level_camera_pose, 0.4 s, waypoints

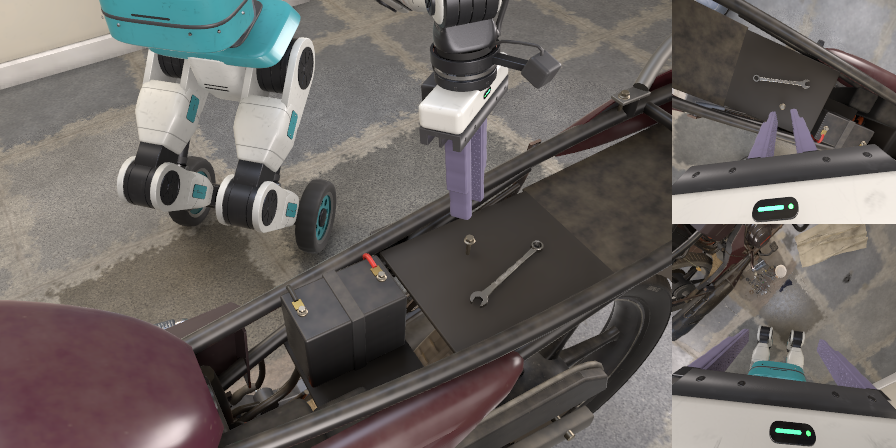R -440 312 863, 0 100 0, -95 0 31, 128. L 132 534 550, 10 99 -8, -53 -1 -85, 26. Camera 1354, -4 72 69, 100 5 0
R390578466500600500405500531128 L533634387510599492447499415026

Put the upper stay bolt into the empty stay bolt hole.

L533634387512599492446499416026
